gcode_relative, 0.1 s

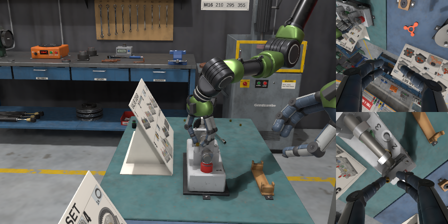R 535 140 164, -7 6 -100, -80 59 9, 22, tips 0 -22 146, 12 17 147, -12 17 147. L 409 573 357, 62 -33 -72, -1 91 -42, 36, tips 0 27 145, 12 -26 146, -12 -26 146. Base. Camera 601 1117 585, 4 -95 -32, -100 -5 1

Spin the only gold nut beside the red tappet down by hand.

T1 G91 G1 X-3.2 Y-3.1 Z-0.1 A0.1 B0.2 C-0.2 S17.2
T1 M100 (thumb) 0.0 1.2 -0.3
T2 G91 G1 X0.0 Y0.0 Z0.0 A0.0 B0.0 C0.0 S35.9
